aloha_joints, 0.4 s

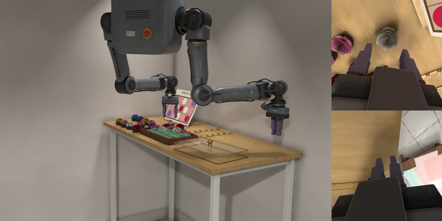R joints -6 2 54 102 30 -102 -68, 201 -590 887, 0 0 -100, -28 -96 0, 16. L joints 7 -3 -7 86 -28 -95 52, 460 144 853, -1 0 -100, 30 -95 0, 60. Torso joints 553. Base. Camera -1684 -1130 1299, 84 51 -16, 52 -85 1
[0.131, -0.058, -0.114, 1.507, -0.485, -1.662, 0.911, 0.64, -0.099, 0.038, 0.951, 1.780, 0.532, -1.779, -1.188, 0.17, 0.553, 0.000, 0.000, 0.000]

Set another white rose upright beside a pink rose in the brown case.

[0.161, -0.053, -0.107, 1.471, -0.481, -1.648, 0.901, 0.64, -0.099, 0.039, 0.951, 1.780, 0.532, -1.779, -1.188, 0.17, 0.553, 0.000, 0.000, 0.000]
